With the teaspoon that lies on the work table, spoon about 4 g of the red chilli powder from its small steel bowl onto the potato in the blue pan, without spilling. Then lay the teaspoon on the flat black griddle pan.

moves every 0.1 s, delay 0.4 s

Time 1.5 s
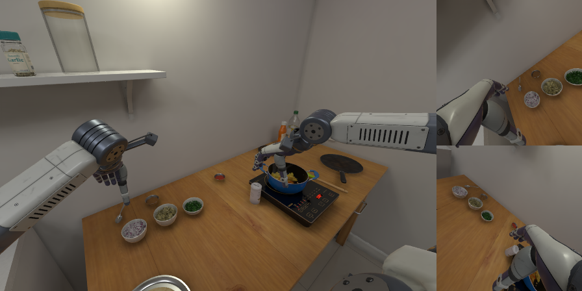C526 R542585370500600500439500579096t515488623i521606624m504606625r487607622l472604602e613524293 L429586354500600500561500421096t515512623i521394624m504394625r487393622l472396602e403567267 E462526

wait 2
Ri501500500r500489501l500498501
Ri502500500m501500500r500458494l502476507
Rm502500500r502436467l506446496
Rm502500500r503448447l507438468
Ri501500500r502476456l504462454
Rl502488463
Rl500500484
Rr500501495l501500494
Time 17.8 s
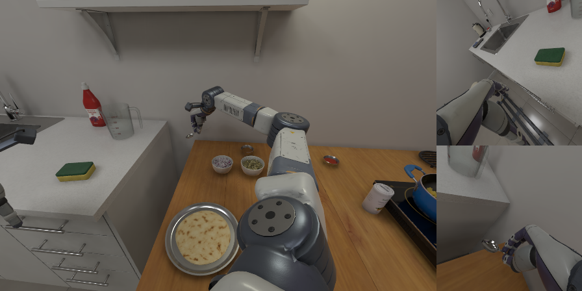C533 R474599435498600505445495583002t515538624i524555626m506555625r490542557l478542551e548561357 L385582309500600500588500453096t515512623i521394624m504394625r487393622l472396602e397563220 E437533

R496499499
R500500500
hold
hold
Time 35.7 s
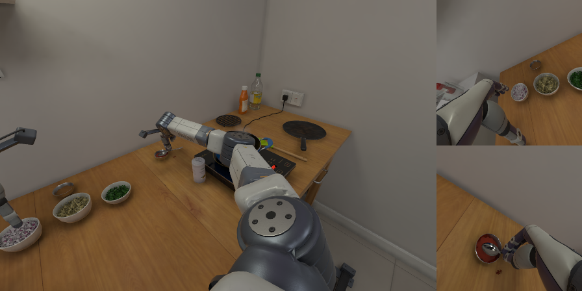C533 R439625436506599510454494588000t515542625i524551626m506550625r490540562l479540556e516578363 L384583311500600500589500454096t515512623i521394624m504394625r487393622l472396602e397565222 E437533

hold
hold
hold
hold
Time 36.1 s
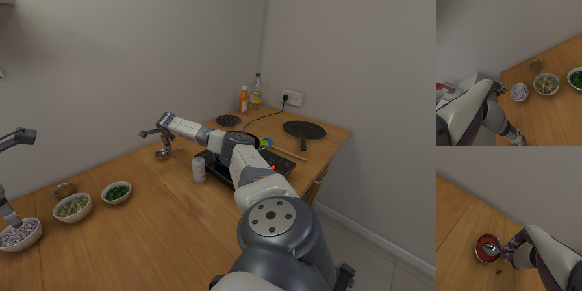C533 R439625436506599510454494588000t515542625i524551626m506550625r490540562l479540556e516578363 L384583311500600500589500454096t515512623i521394624m504394625r487393622l472396602e397565222 E437533

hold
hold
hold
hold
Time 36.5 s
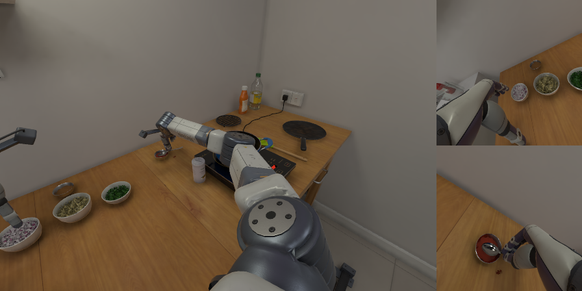C533 R439625436506599510454494588000t515542625i524551626m506550625r490540562l479540556e516578363 L384583311500600500589500454096t515512623i521394624m504394625r487393622l472396602e397565222 E437533

hold
hold
hold
hold
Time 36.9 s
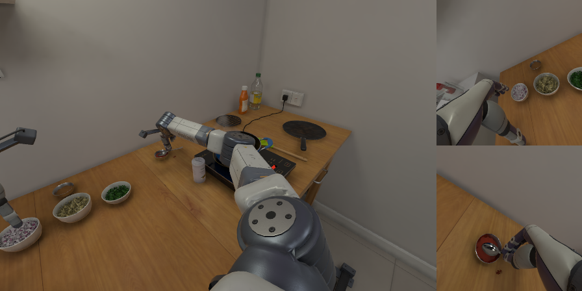C533 R439625436506599510454494588000t515542625i524551626m506550625r490540562l479540556e516578363 L384583311500600500589500454096t515512623i521394624m504394625r487393622l472396602e397565222 E437533

hold
hold
hold
hold
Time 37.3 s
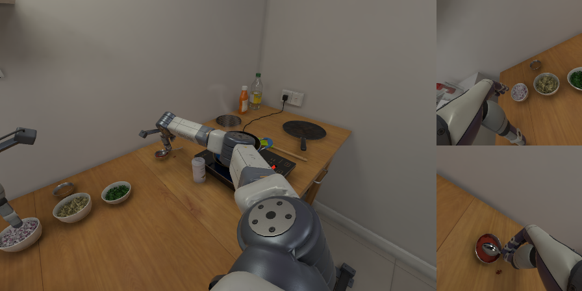C533 R439625436506599510454494588000t515542625i524551626m506550625r490540562l479540556e516578363 L384583311500600500589500454096t515512623i521394624m504394625r487393622l472396602e397565222 E437533

hold
hold
hold
hold
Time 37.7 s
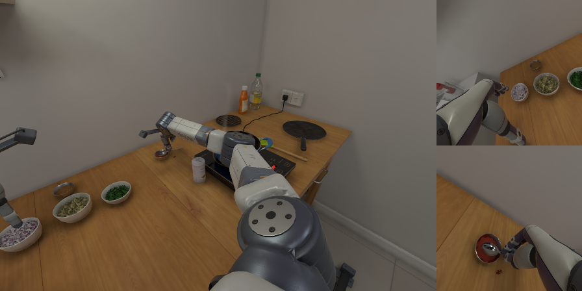C533 R439625436506599510454494588000t515542625i524551626m506550625r490540562l479540556e516578363 L384583311500600500589500454096t515512623i521394624m504394625r487393622l472396602e397565222 E437533

hold
hold
hold
hold
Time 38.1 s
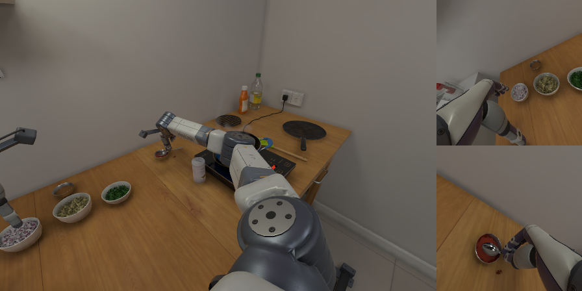C533 R439625436506599510454494588000t515542625i524551626m506550625r490540562l479540556e516578363 L384583311500600500589500454096t515512623i521394624m504394625r487393622l472396602e397565222 E437533

hold
hold
hold
hold
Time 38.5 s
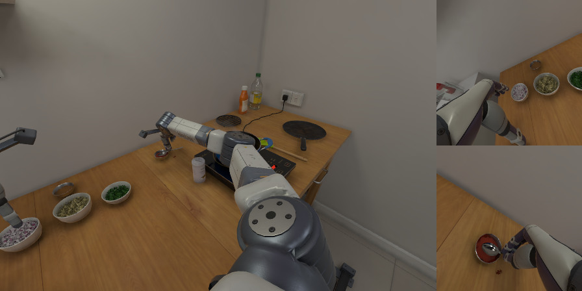C533 R439625436506599510454494588000t515542625i524551626m506550625r490540562l479540556e516578363 L384583311500600500589500454096t515512623i521394624m504394625r487393622l472396602e397565222 E437533

hold
hold
hold
hold
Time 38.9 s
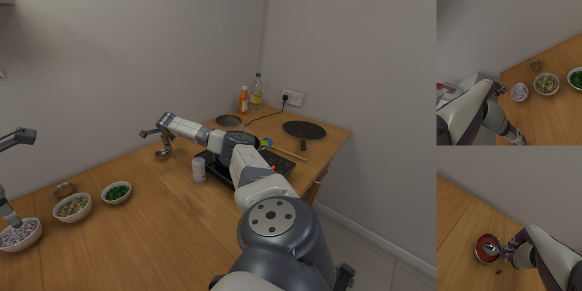C533 R439625436506599510454494588000t515542625i524551626m506550625r490540562l479540556e516578363 L384583311500600500589500454096t515512623i521394624m504394625r487393622l472396602e397565222 E437533

hold
hold
hold
hold
